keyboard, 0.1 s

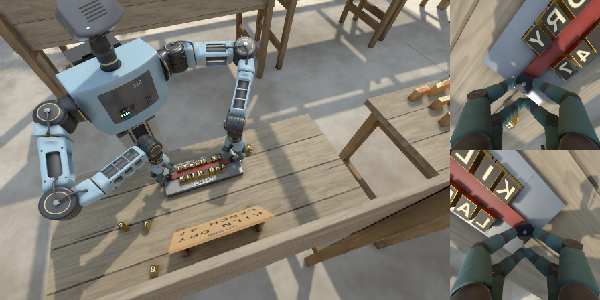R -278 875 446, 0 100 0, -49 0 -87, 22, tips 18 -19 130, 19 20 130, -19 5 130, -19 -5 130. L 32 877 547, 0 100 0, -87 1 50, 21, tips 19 17 129, 19 -20 130, -19 -6 130, -19 3 131. Base. Camera 1791, -1 84 55, 100 1 0

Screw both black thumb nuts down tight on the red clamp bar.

R> x15 L> d1 e1 x15
